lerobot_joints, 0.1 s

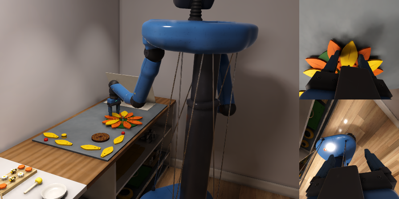R joints 0 -32 128 0 -96 0, 240 -215 768, 0 0 -100, 0 -100 0, 94. L joints 12 19 83 0 -102 9, 539 315 794, 0 0 -100, 37 -93 0, 60. Torso joints 657. Base. Camera -1228 828 1527, 86 -39 -32, -40 -91 4
{"right_j1.pos": -0.3, "right_j2.pos": -31.9, "right_j3.pos": 128.2, "right_j4.pos": 0.0, "right_j5.pos": -96.2, "right_j6.pos": 0.2, "right_grip.pos": 100, "left_j1.pos": 12.2, "left_j2.pos": 18.8, "left_j3.pos": 82.8, "left_j4.pos": 0.0, "left_j5.pos": -101.6, "left_j6.pos": 9.3, "left_grip.pos": 64, "t1.pos": 657.4, "forward.pos": 0.0, "left.pos": 0.0, "turn_left.pos": 0.0}

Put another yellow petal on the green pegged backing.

{"right_j1.pos": -0.3, "right_j2.pos": -31.9, "right_j3.pos": 128.2, "right_j4.pos": 0.0, "right_j5.pos": -96.2, "right_j6.pos": 0.2, "right_grip.pos": 100, "left_j1.pos": 12.2, "left_j2.pos": 18.8, "left_j3.pos": 82.7, "left_j4.pos": 0.0, "left_j5.pos": -101.6, "left_j6.pos": 9.3, "left_grip.pos": 68, "t1.pos": 657.4, "forward.pos": 0.0, "left.pos": 0.0, "turn_left.pos": 0.0}
